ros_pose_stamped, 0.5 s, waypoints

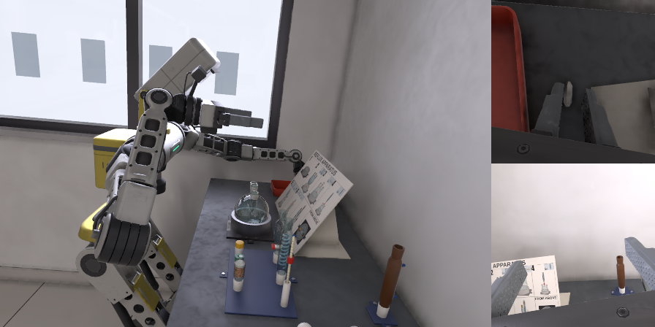R 354 -260 466, 97 24 -7, 24 -97 1, 110. L 662 394 32, 51 -21 -84, -21 -97 11, 22. Base. Camera 367 -1000 579, -2 96 -29, 99 5 9
right_pose: {position: {x: 0.3537, y: -0.2599, z: 0.4662}, orientation: {x: -0.726, y: -0.094, z: -0.677, w: 0.078}}
right_gripper: {position: 0.1100}
left_pose: {position: {x: 0.6619, y: 0.3939, z: 0.0319}, orientation: {x: 0.954, y: -0.088, z: 0.274, w: 0.084}}
left_gripper: {position: 0.0218}
base: {forward: 0.0000, left: 0.0000, turn_left: 0.000}

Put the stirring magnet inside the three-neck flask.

right_pose: {position: {x: 0.3535, y: -0.2599, z: 0.4663}, orientation: {x: -0.726, y: -0.094, z: -0.677, w: 0.078}}
left_pose: {position: {x: 0.6701, y: 0.3933, z: 0.0178}, orientation: {x: 0.955, y: -0.081, z: 0.282, w: 0.036}}
base: {forward: -0.0005, left: 0.0000, turn_left: 0.000}
